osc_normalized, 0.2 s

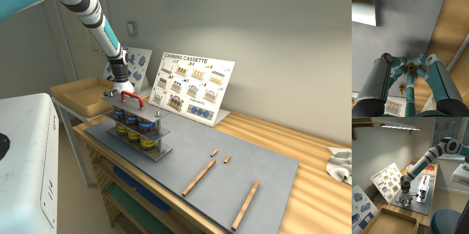R 402 567 855, 0 0 -100, 37 93 0, 34, tips 0 -25 147, 23 -7 146, 14 20 147, -14 20 147, -23 -8 147. Base. Camera 227 -247 1252, 43 76 -48, 87 -49 -1

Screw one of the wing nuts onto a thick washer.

[0.001, -0.003, -0.034, 0.000, 0.000, 0.000, 0.57, 0.000, 0.000, 0.000, 0.000, 0.000, 0.000, 0.000, 0.000, 0.000, 0.000, 0.000, 0.000, 0.000, 0.000, 0.000, 0.000, 0.000, 0.000]
